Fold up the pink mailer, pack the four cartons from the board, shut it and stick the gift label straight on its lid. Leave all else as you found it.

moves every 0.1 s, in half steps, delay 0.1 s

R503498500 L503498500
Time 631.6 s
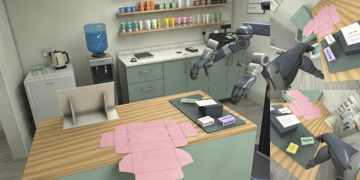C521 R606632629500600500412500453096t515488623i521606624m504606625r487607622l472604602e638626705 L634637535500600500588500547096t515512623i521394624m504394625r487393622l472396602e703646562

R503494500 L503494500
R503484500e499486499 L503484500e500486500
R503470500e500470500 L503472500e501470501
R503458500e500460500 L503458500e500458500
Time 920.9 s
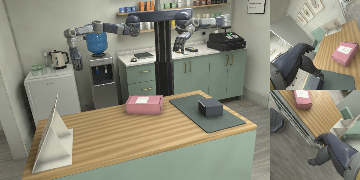C521 R386601655479592534548540422071t515504624i521590626m503590626r487590622l473592608e419540723 L567583626478594474559534573096t515512623i521396625m504394626r487394621l473399604e664548693

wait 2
R503498503
R504498501499498499500
R506500500497494497500
R508504497496492499500
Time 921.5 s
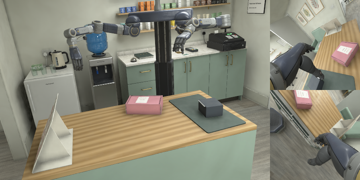C521 R386601655479592534548540422071t515504624i521590626m503590626r487590622l473592608e419540723 L567583626478594473559534573096t515512623i521396625m504394626r487394621l473399604e664548693

R510504495494488497500e500500497
R511504494493484496500e501500499
R512506492491482498500
R517508491489480498500e499500501
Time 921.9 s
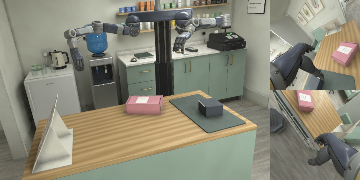C521 R388602653478594528556535425071t515504624i521590626m503590626r487590622l473592608e419541723 L567583626479594473559534573096t515512623i521396625m504394626r487394621l473399604e664548693

R518508489487478496500e500500503
R521508489486476495500e499504501
R523510486483474495500e497506503
R525510485481472497500e497508506
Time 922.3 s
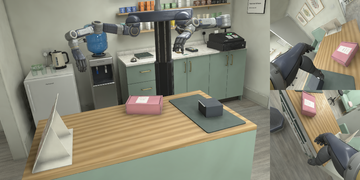C521 R392604650477596515569527433071t515504624i521590626m503590626r487590622l473592608e419541724 L567583626478594473559534573096t515512623i521396625m504394626r487394621l473399604e664548693

R527510482479470497500e497506503
R530510481477468496500e499504501
R530508481474468496500e499504504
R532508480471468496500e497510506
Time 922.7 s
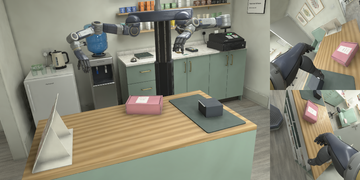C521 R397607645479598495584515447071t515504624i521590626m503590626r487590622l473592608e418542726 L567583626478594473559534573096t515512623i521396625m504394626r487394621l473399604e664548693

R534506477469468499500e496510504
R536504476466468499500e497508506
R536502476465470500500e497506506
R534502477462470501500e497508506
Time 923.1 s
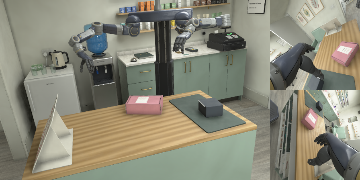C521 R405609638485593468595504468071t515504624i521590626m503590626r487591622l473592608e418543728 L567583626478594473559534573096t515512623i521396625m504394626r487394621l473399604e664548693

R534500477459472501500e497508506
R536496476458476502500e498508509
R533492476458478505500e498510509
R529490477454480507500e498510509
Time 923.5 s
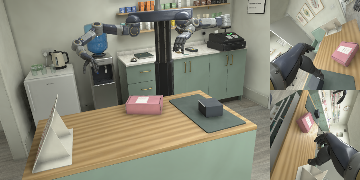C521 R413608631494579439599497488071t515504624i521590626m503590626r487591622l473592608e417544730 L567583626478594473559534573096t515512623i521396625m504394626r487394621l473399604e664548693

R527490479452484508500e498510509
R522488479454488509500e499510513
R517484481454492512500e498510509
R512482481453498514500e499506513
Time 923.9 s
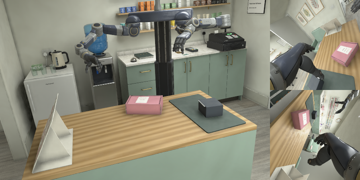C521 R418605625500553415600501500071t515504624i521590626m503590626r487591622l473592608e417546732 L567583626479594473559534573096t515512623i521396625m504394626r487394621l473399604e664548693

R503482481454504518500e498510509
R496480480457508521500e499510513
R489478482457514523500e498516514
R481476483460518526500e499512516
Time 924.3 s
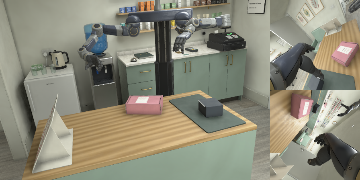C521 R419600620493521403599513496071t515504624i521590626m503590626r487591622l473592608e416548735 L567583626478594473559534573096t515512623i521396625m504394626r487394621l473399604e664548693

R471472484466524531500e499510516
R464470486471528535500e500512518
R457468488476532538500e500514518
R451466491484536539500e500516521
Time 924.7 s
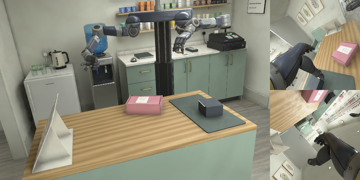C521 R412593616474491404591531473071t515504624i521590626m503590626r487591622l473592608e416551739 L567583626479594473559534573096t515512623i521396625m504394626r487394621l473399604e664548693

R450464495491538540500e500520518
R450464501499536543500e498518520
R454466507509532541500e501516520
R460466512515528537500e501514517
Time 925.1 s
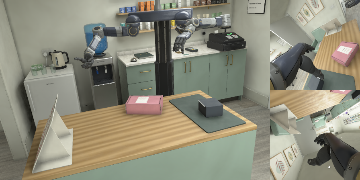C521 R400585614455473415567553448071t515504624i521590626m503590626r487591622l473592608e416554743 L567583626478594473559534573096t515512623i521396625m504394626r487394621l473399604e664548693

R468468520522524536500e502516518
R480474525529518534500e502520518
R487478529533510529500e504524517
R499484531537502525500e504524514
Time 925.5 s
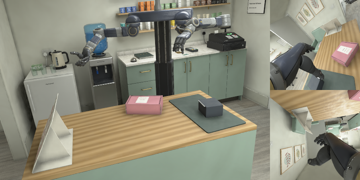C521 R392579618447473420539576449071t515504624i521590626m503590626r487591622l473592608e416558748 L567583626478594473559534573096t515512623i521396625m504394626r487394621l473399604e664548693

R503488532536496519500e503520511
R505496534535496512500e502514504
R500498533534496504500e501514499
R493504534533502490500e499512489
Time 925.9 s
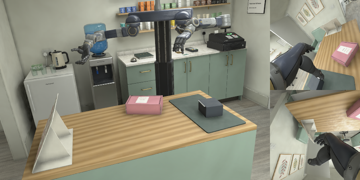C521 R392577625451488414527592472072t515504624i521590626m503590626r487591622l473592608e417562751 L567583626478594473559534573096t515512623i521396625m504394626r487394621l473399604e664548693

R479512535528514474500e498506479
R464520534525532458500e497508468 L501500501
R454526534521548447500e495500455
R455532532518558444500e496498453
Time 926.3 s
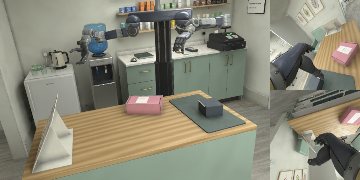C521 R387581632443517419542590489072t515504624i521590626m503590626r487591622l473592608e417564747 L567583626479594473559534573096t515512623i521396625m504394626r487394621l473399604e664548693

R462530530514560448500e498500455
R475528528512558451500e499498459
R483524528510556456500e501500463
R490520526511554461500e501498463
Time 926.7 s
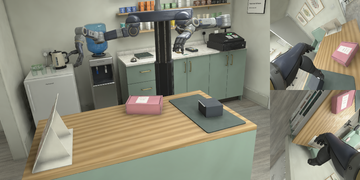C521 R378589640429552452568569474072t515504624i521590626m503590626r487591622l473592608e416564738 L567583625479594473559534573096t515512623i521396625m504394626r487394621l473399604e664548693

R496522526512552463500e502498464
R501520523512550465500e503494467
R505518521513546468500e504498469
R509514519511542470500e504500471
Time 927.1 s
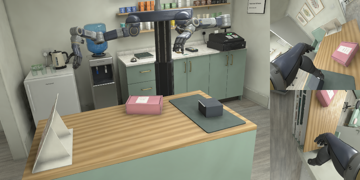C521 R377595646435575486571552451072t515504624i521590626m503590626r487591622l473592608e417563731 L567583626478594473559534573096t515512623i521396625m504394626r487394621l473399604e664548693

R514512518511540473500e504498474
R515508516511538475500e504498471
R515506516512534478500
R516508515512530481500
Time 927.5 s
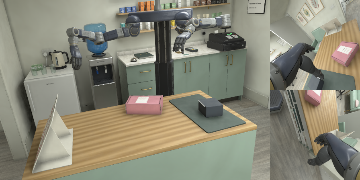C521 R380599651453587511563542435072t515504624i521590626m503590626r487591622l473592608e418563725 L567583626479594473559534573096t515512623i521396625m504394626r487394621l473399604e664548693

R515504511509526484500
R513502509508524485500
R513502509509520487500
R513502506507516490500
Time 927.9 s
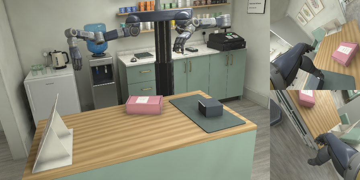C521 R383600654469591526553540425072t515504624i521590626m503590626r487591622l473592608e418563722 L567583626478594473559534573096t515512623i521396625m504394626r487394621l473399604e664548693

R510500507505512491500
R507500507504508493500
R504500504503506497500
hold
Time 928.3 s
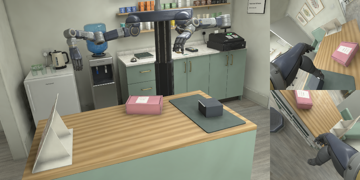C521 R386601655478592533549540422072t515504624i521590626m503590626r487591622l473592608e419562720 L567583626478594473559534573096t515512623i521396625m504394626r487394621l473399604e664548693

hold
hold
B500499501
B500496504
B499491508
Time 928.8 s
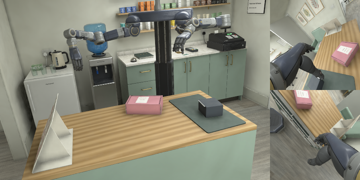C521 R386601655479592534548540422072t515504624i521590626m503590626r487591622l473592608e419562719 L567583626478594473559534573096t515512623i521396625m504394626r487394621l473399604e664548693

B499485512
B499481516
B499476520
B499472524
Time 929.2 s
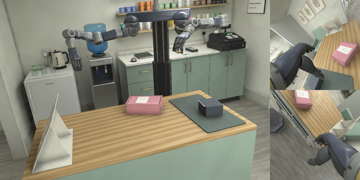C521 R384601651478592533551540424072t515504624i521590626m503590626r487591622l473592608e414562717 L566583628479594473556534575096t515512623i521396625m504394626r487394621l473399604e660548700

B499468528
B498464532
B498459535
B499455539
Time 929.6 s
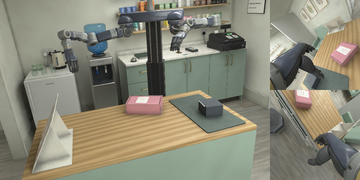C521 R379601643475592531557540428072t515504624i521590626m503590626r487591622l473592608e404562711 L562583635482594471550534580096t515512623i521396625m504394626r487394621l473399604e650548714

B499452542
B498449544
B498446546
B499443549
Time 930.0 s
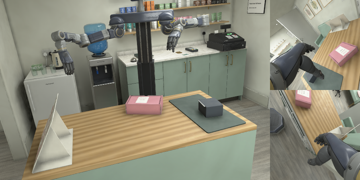C521 R373601629471592528566540436072t515504624i521590626m503590626r487591622l473592608e389562700 L555583645486594469539534585096t515512623i521396625m504394626r487394621l473399604e633548734

B499441552
B499439554
B499437555
B499435556
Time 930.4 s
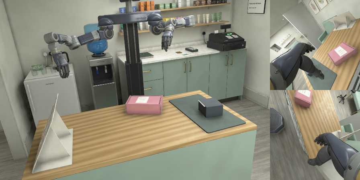C521 R368601611467592523575540447072t515504624i521590626m503590626r487591622l473592608e373562683 L546583656491594467525534590096t515512623i521396625m504394626r487394621l473399604e608548756

B499434557
B499433558
B499433558
B499433559
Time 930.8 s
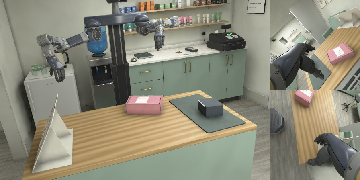C521 R365601591464592517583540461072t515504624i521590626m503590626r487591622l473592608e358562662 L533583666497594466509534593096t515512623i521396625m504394626r487394621l473399604e577548775

B499433558
B499433558
B499435557
B499436556
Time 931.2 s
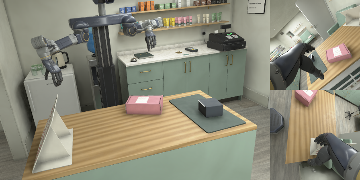C521 R367601569461592510589540477072t515504624i521590626m503590626r487591622l473592608e347562639 L518583673503594466492534594096t515512623i521396625m504394626r487394621l473399604e542548789

B498437554
B498439552
B499442550
B499445549
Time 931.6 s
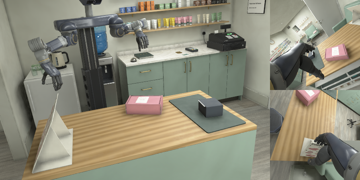C521 R372601550460592503591540492072t515504624i521590626m503590626r487591622l473592608e340562615 L503583678509594467477534591096t515512623i521396625m504394626r487394621l473399604e507548796

R503498503 B499447546
B498450543
B498454540
B499458537
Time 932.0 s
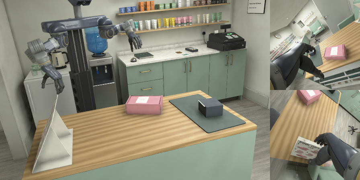C521 R379601534460592498591540505072t515504624i521590626m503590626r487591622l473592608e338562594 L490583679513594468464534587096t515512623i521396625m504394626r487394621l473399604e478548798

B499461534
B498465530
B498470526
B499474523
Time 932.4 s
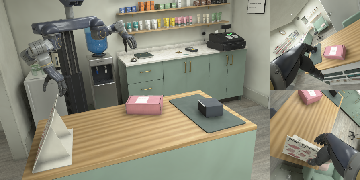C521 R385601524460592494590540515072t515504624i521590626m503590626r487591622l473592608e338562579 L481583680517594470455534582096t515512623i521396625m504394626r487394621l473399604e455548796

B499479519
B499483515
B499488510
B500493506
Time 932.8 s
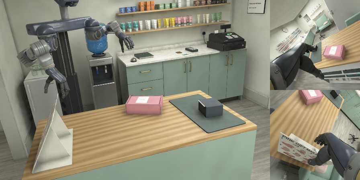C521 R389601518461592491589540520072t515504624i521590626m503590626r487591622l473592608e339562570 L475583679518594471450534580096t515512623i521396625m504394626r487394621l473399604e443548794

hold
hold
hold
hold
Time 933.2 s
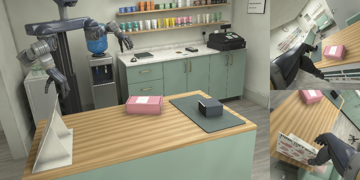C521 R390601517461592491589540521072t515504624i521590626m503590626r487591622l473592608e339562569 L475583679519594471449534579096t515512623i521396625m504394626r487394621l473399604e441548794

hold
hold
hold
hold
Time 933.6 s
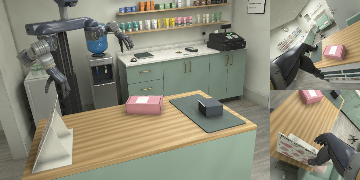C521 R390601517461592491589540521072t515504624i521590626m503590626r487591622l473592608e339562569 L475583680519594471449534579096t515512623i521396625m504394626r487394621l473399604e441548794

hold
R501524493t500506500i500496500m501495500r500495500l500495501
R502548483500498500500
R498550482i500496500m500495500r500495500l500494501
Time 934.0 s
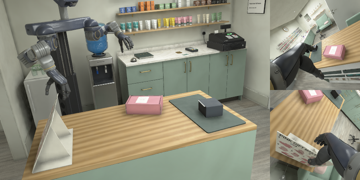C521 R390605516461592491589540521067t515506624i521588626m504588626r487588622l473589609e340563569 L475583680519594471449534579096t515512623i521396625m504394626r487394621l473399604e441548793

R495540488500498500500t500505500i500496500m500495500r500495500l500495500
R493528493t500504500i500496500m500495500r500495500
R490518499t500504500i500495500m500495500r500495500l500496500
R489514501499500499500t500504500i500495500m500495500r500495500l500497500
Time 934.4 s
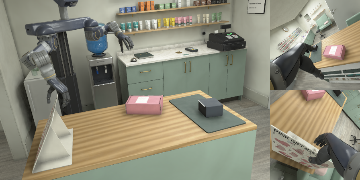C521 R390613513461592491589540523055t515512624i521583626m504581626r487582622l473583609e343566569 L475583679518594471449534579096t515512623i521396625m504394626r487394621l473399604e441548793

R489514501t500504500i500495500m500495500r500495500l500496500
R489516501t500504500i500495500m500496500r500496500l500497500
R489516501t500504500i500495500m500495500r500495500l500496500
R489516498t500504500i500495500l500497500
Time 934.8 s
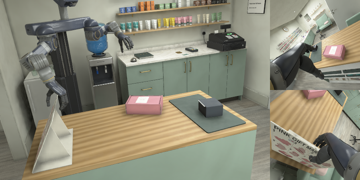C521 R387617512461592490589540523045t515516624i521577626m504576626r487576622l473578609e341568569 L475583680519594471449534579096t515512623i521396625m504394626r487394621l473399604e441548794

R490514499t500504500
R493508502t501509499i500495499m500497499l500499500
Rt500502500i500499500m500500499
hold
